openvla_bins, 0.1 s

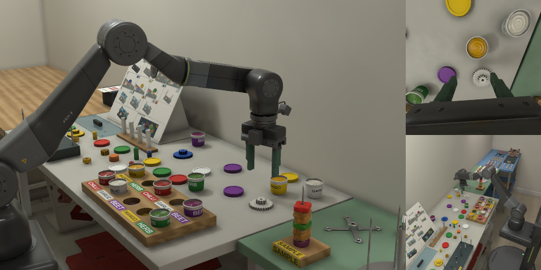R 158 88 1468, 2 95 30, 75 19 -64, 68. Base. Camera 629, -2 -95 -31

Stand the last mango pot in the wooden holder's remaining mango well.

138 128 136 128 123 126 157 128 128 128
